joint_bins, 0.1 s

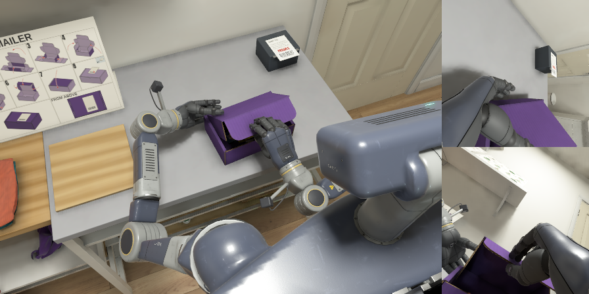R joints 28 51 -119 121 -63 -93 89, 431 6 956, 92 15 -36, 35 6 93, 9, tips 14 32 125, 18 56 126, 4 57 125, -13 54 122, -27 54 109. L joints 37 53 -56 68 101 -67 54, 580 57 903, -25 -97 -5, -78 18 61, 96, tips 15 12 123, 21 -106 124, 3 -106 126, -13 -107 121, -27 -104 102. Torso joints 471. Base. Camera -72 270 1715, 53 -17 -83, -34 -94 -2

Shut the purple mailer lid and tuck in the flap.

127 127 136 133 144 133 120 73 129 119 128 129 139 129 128 134 128 128 138 127 127 138 128 128 127 128 128 128 127 124 255 128 128 128 128 128 128 128 128 128 128 128 128 128 128 128 128 128 128 128
